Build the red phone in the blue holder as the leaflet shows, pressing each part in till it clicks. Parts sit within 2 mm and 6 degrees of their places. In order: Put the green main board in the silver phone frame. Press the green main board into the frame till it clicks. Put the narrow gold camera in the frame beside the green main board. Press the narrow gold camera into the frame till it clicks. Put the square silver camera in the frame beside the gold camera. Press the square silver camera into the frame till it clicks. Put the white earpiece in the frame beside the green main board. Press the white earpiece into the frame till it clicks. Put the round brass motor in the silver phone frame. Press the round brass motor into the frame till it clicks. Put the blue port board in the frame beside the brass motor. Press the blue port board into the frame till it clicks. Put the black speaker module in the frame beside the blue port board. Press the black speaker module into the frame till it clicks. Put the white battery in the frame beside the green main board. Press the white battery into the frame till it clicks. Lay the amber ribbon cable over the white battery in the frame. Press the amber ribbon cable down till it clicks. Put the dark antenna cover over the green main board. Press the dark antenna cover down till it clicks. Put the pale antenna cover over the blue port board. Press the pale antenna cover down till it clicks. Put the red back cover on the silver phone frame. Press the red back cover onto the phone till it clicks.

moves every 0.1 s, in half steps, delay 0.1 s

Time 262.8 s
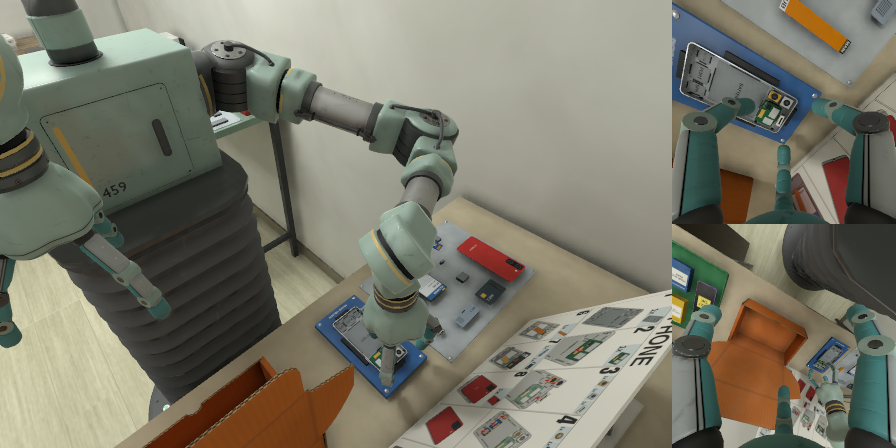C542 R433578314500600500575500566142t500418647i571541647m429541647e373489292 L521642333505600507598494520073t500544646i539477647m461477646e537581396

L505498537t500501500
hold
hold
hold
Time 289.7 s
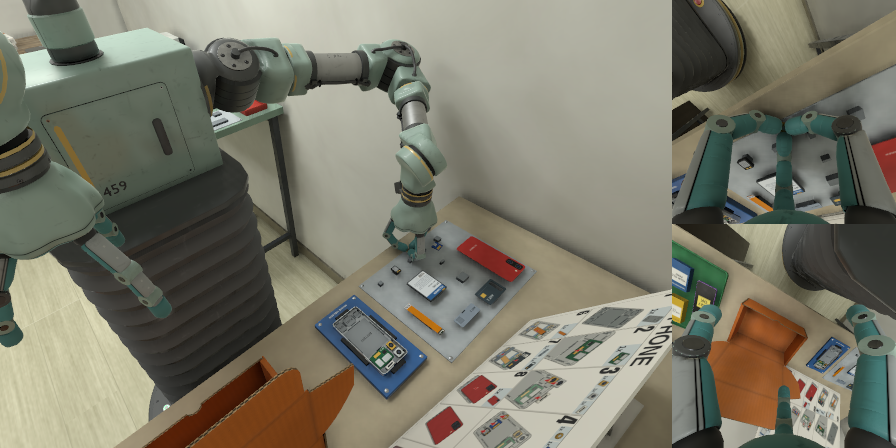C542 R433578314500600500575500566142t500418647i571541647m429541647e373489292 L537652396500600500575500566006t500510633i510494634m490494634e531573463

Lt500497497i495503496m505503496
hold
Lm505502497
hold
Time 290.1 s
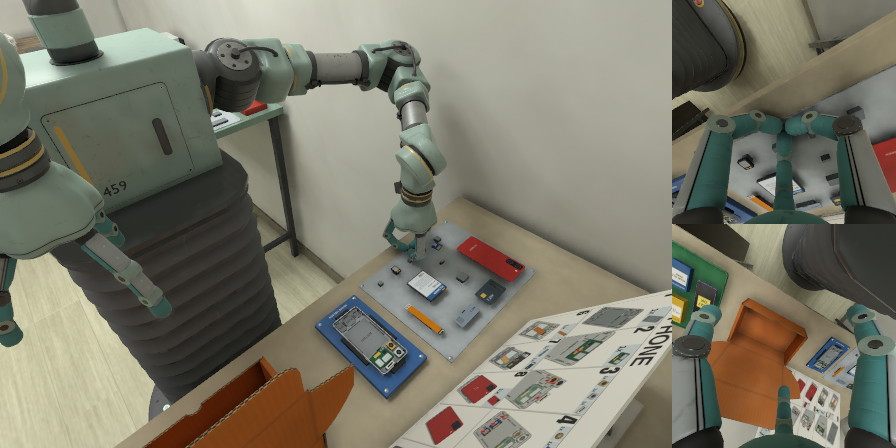C542 R433578314500600500575500566142t500418647i571541647m429541647e373489292 L537652396500600500575500566006t500510633i510495633m490494633e531573463

hold
L497488501
L497478501
L496470498
L496464495
L487462486500504500500
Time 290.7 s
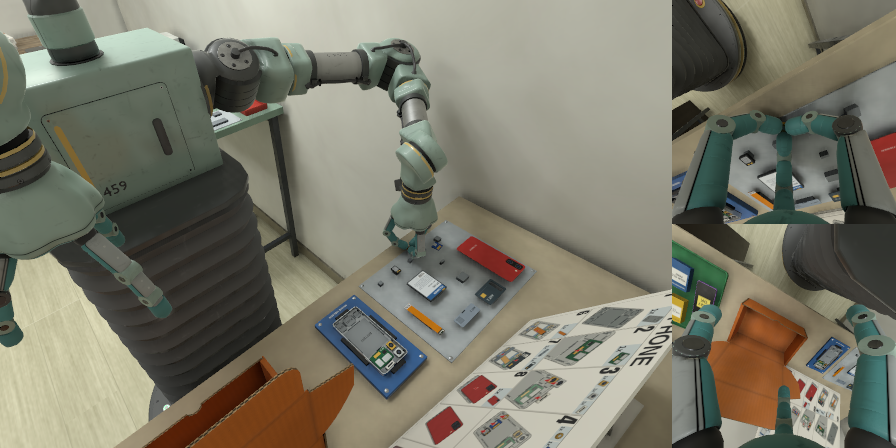C542 R433578314500600500575500566142t500418647i571541647m429541647e373489292 L537649396500600500575500566006t500510633i510495633m490494633e531572464

L478460474500508500500
L459468446500514500500e522512451
L440478422500518500500e532520424
L427488401500522500500e537536395
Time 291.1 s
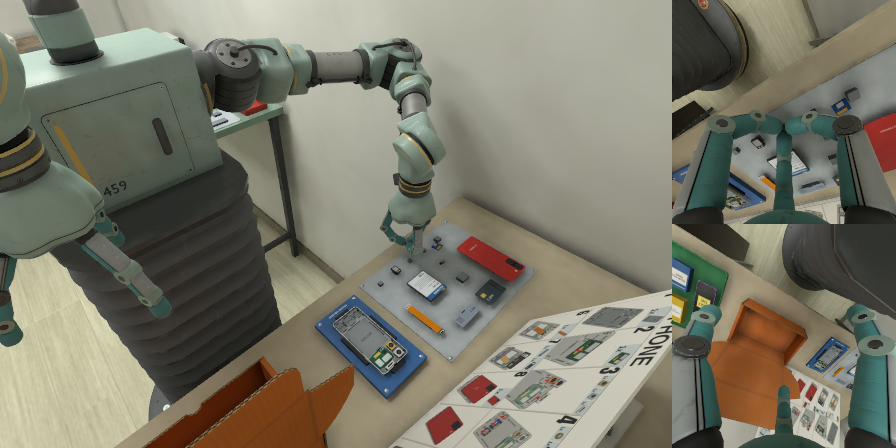C542 R433578314500600500575500566142t500418647i571541647m429541647e373489292 L534644392500600500577500564006t500510633i510495633m490494633e532572461

L420494392500524500500e536540380
L418496391500526500500
L418498391500526500500
L417502393500524500500
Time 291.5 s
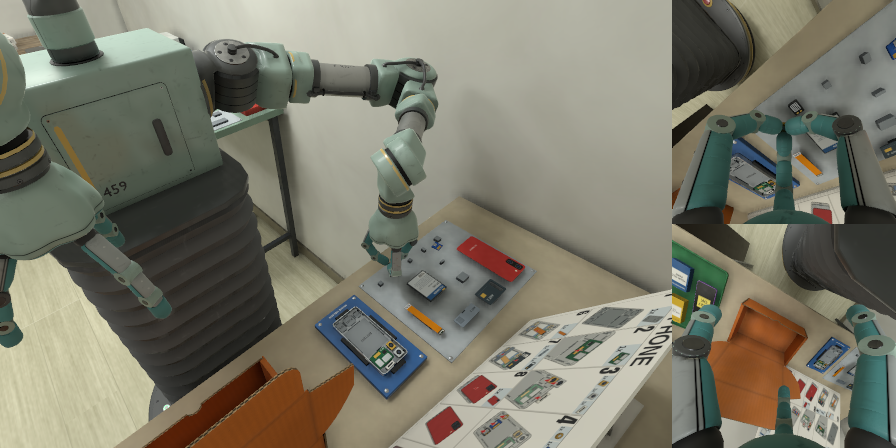C542 R433578314500600500575500566142t500418647i571541647m429541647e373489292 L522643375500600500585500553006t500510633i510495633m490494633e538578444

L421508395500524500500
L433516411500520500500
L449522431500516500500
L467518459500510500500
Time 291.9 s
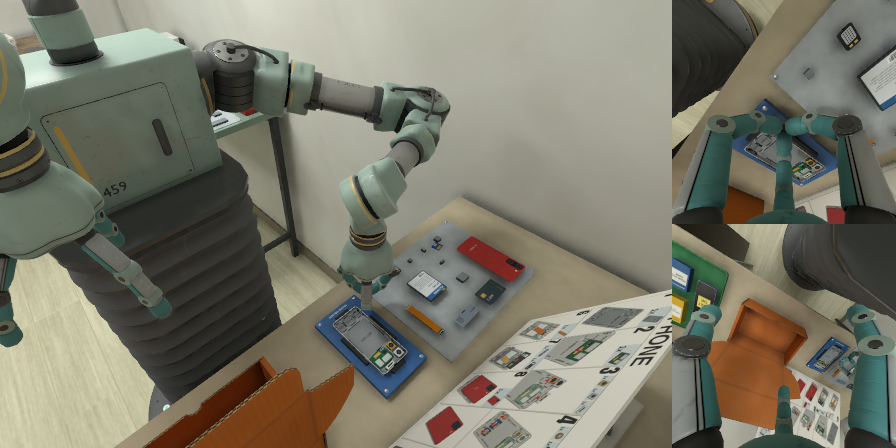C542 R433578314500600500575500566142t500418647i571541647m429541647e373489292 L509645358500600500591500541006t500510633i510495633m490494633e539584421

hold
hold
hold
hold
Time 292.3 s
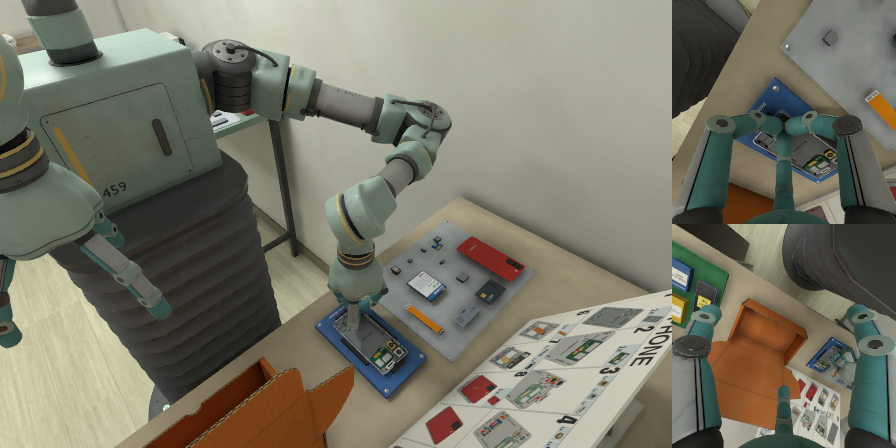C542 R433578314500600500575500566142t500418647i571541647m429541647e373489292 L505647353500600501593500537006t500510633i510495633m490494633e538587414

hold
L499502502
L499504502
L501506503
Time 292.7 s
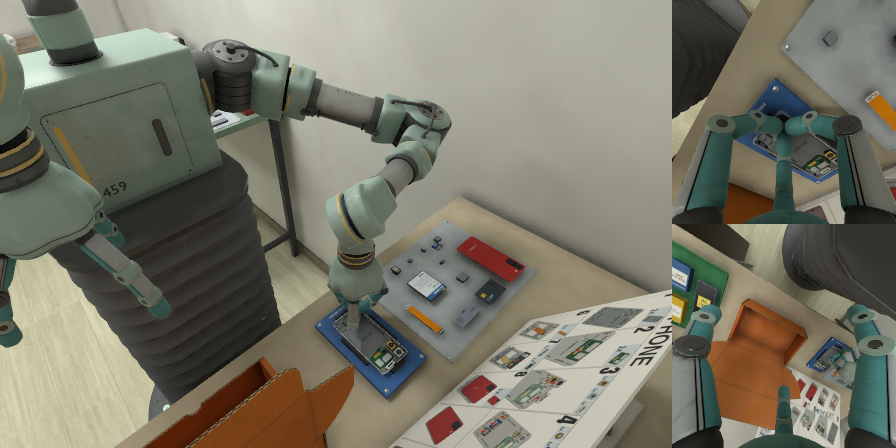C542 R433578314500600500575500566142t500418647i571541647m429541647e373489292 L505648353500600500593500537006t500510633i510495633m490494633e538587415

L499506502
hold
hold
L497498501
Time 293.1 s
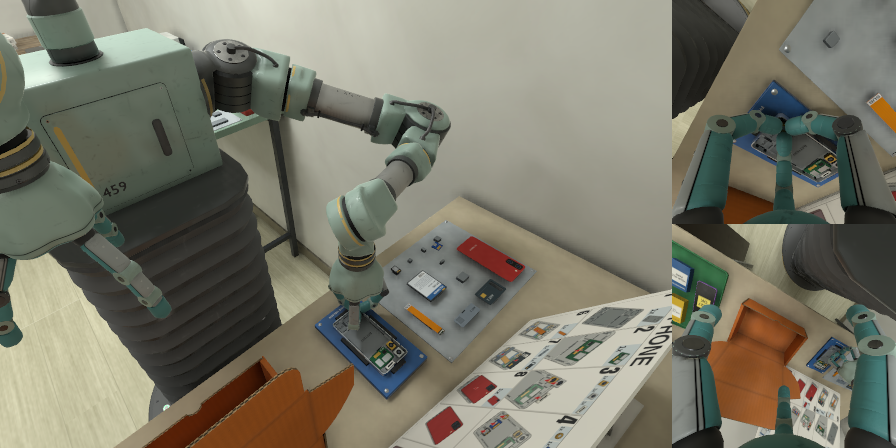C542 R433578314500600500575500566142t500418647i571541647m429541647e373489292 L505649353500600500593500537006t500510633i510495633m490494633e538587415

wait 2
Lt500498499i497501498m502501498
Lt500501500i499500500m501500500
Lt500502500i501499500m499499500
Lt500503500i503498500m497498500
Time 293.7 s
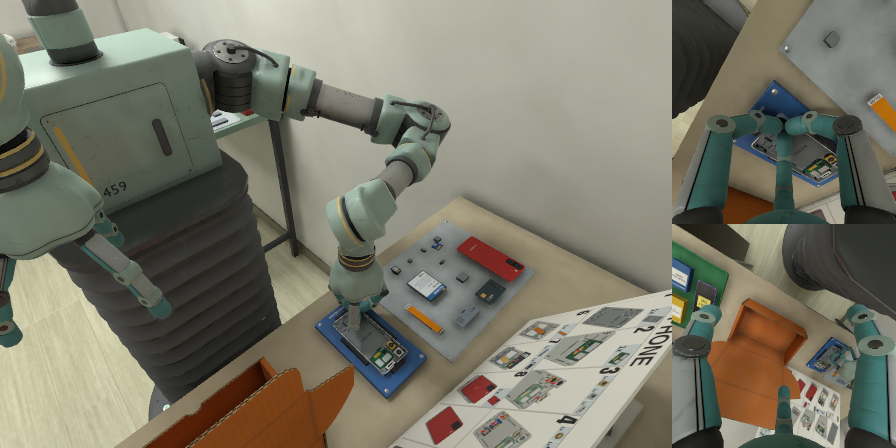C542 R433578314500600500575500566142t500418647i571541647m429541647e373489292 L505649353500600500593500537007t500511633i510494633m490494633e538587415

Lt500504500i504498500
hold
hold
hold
hold
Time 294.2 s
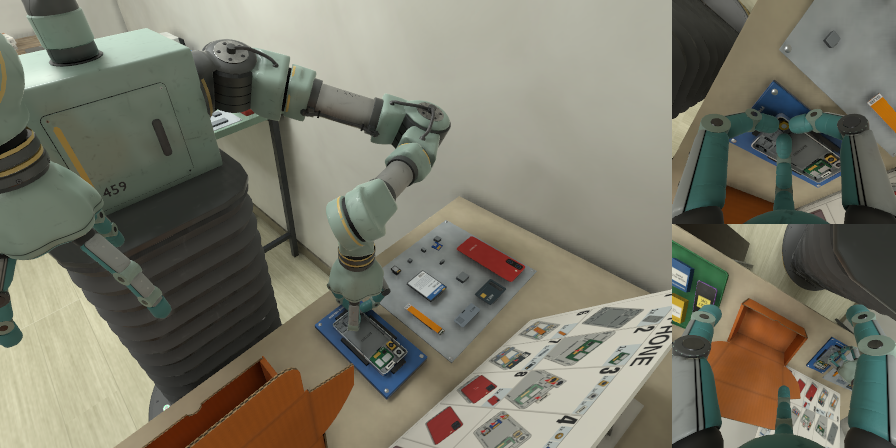C542 R433578314500600500575500566142t500418647i571541647m429541647e373489292 L505649353500600500593500537015t500515633i513492633m487492633e538587415

hold
L497488501t500508500i507496500m493496500
L497476501t500516501i514492500m486492500
L497466501503500499500t500518505i520488509m480488509
L499464502505500498500t500521513i520489514m480489514
L500466509510500499500i513492511
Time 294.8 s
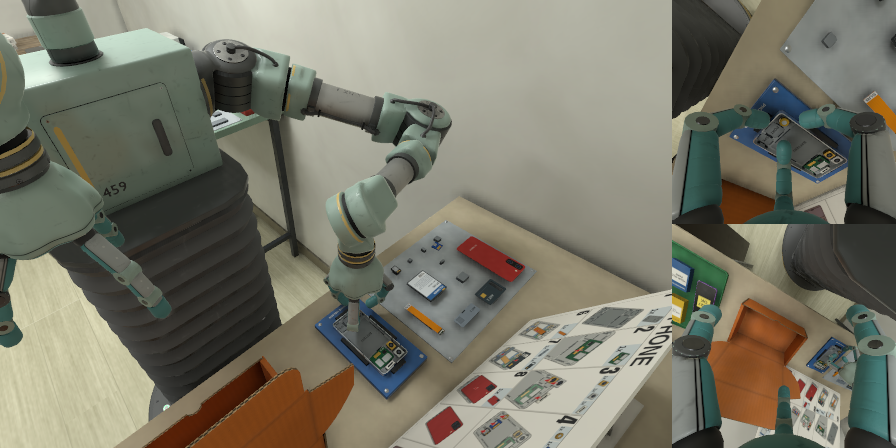C542 R433578314500600500575500566142t500418647i571541647m429541647e373489292 L505646353500600501593500537044t500530635i526485636m474485636e539586415

L499472518510500499500
L502480533513500498500i501499501m499499501
L505490546514500499500
L505496549514500499500t500501500
